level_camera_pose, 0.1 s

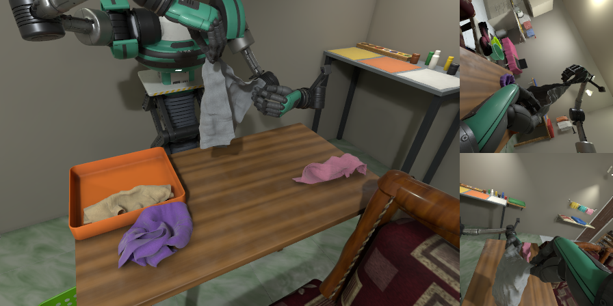R -39 168 653, 22 93 28, 98 -21 -5, 0, tips 13 40 125, 22 51 126, 3 51 126, -12 47 122, -27 49 109. L 84 298 760, -95 -29 13, 18 -14 97, 0, tips 16 -42 122, 21 -56 124, 4 -58 124, -12 -55 122, -28 -57 109. Base. Camera 541, 0 56 83, 100 -1 0
R490542413522593528598479495000t500500500i500500500m500500500r500500500l500500500 L521575440405471513518486597000t500500500i500500500m500500500r500500500l500500500 B500500500

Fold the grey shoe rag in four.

R490545411525593527596479482000t503517495i499491496m501495497l500501500 L524574438402482507509491599000t500497499i500503499
